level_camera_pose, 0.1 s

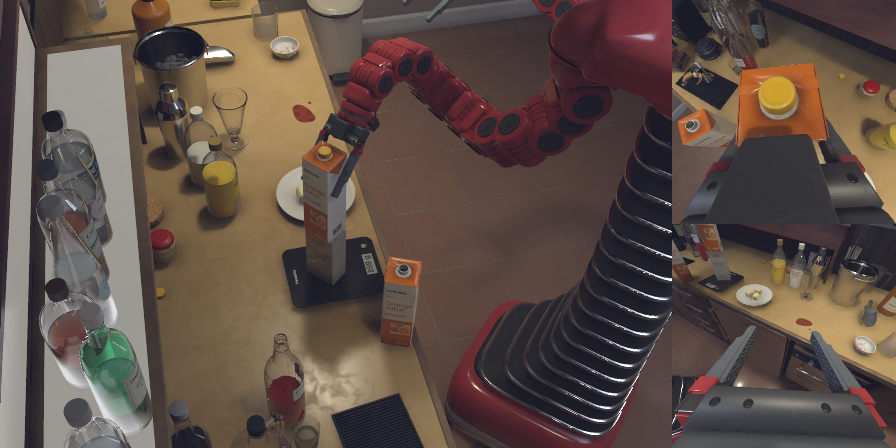R 218 1245 1825, -70 46 -55, -62 -1 79, 80. L -27 1201 1153, -43 70 -57, -80 0 60, 65. Camera 1522, 0 75 66, 100 0 0
R555811706430546445438499579080 L493800538457570443420500560065

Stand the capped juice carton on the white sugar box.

L493800538457570443420500560058
